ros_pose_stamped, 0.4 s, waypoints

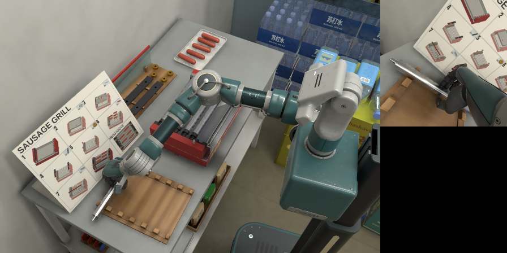R 649 86 30, 0 0 -100, 99 -14 0, 33, tips 15 23 124, 21 71 125, 4 71 125, -13 72 122, -28 74 109. Base. Camera 214 621 1196, 18 -58 -79, -95 -30 1
pose: {position: {x: 0.6489, y: 0.0861, z: 0.0297}, orientation: {x: -0.754, y: -0.657, z: -0.002, w: 0.001}}
gripper: {position: 0.0332}
thumb: {thumb_x: 0.0153, thumb_y: 0.0226, thumb_z: 0.1240}
index: {index_x: 0.0205, index_y: 0.0707, index_z: 0.1254}
middle: {middle_x: 0.0039, middle_y: 0.0709, middle_z: 0.1251}
ring: {ring_x: -0.0126, ring_y: 0.0716, ring_z: 0.1219}
little: {little_x: -0.0276, little_y: 0.0738, little_z: 0.1088}
base: {forward: 0.0000, left: 0.0000, turn_left: 0.000}

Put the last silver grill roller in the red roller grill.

pose: {position: {x: 0.6494, y: 0.0859, z: 0.0307}, orientation: {x: -0.757, y: -0.653, z: -0.002, w: 0.001}}
gripper: {position: 0.0143}
thumb: {thumb_x: 0.0159, thumb_y: 0.0383, thumb_z: 0.1208}
index: {index_x: 0.0205, index_y: 0.0612, index_z: 0.1233}
middle: {middle_x: 0.0038, middle_y: 0.0646, middle_z: 0.1240}
ring: {ring_x: -0.0127, ring_y: 0.0618, ring_z: 0.1216}
little: {little_x: -0.0276, little_y: 0.0654, little_z: 0.1088}
base: {forward: -0.0006, left: -0.0005, turn_left: -0.001}
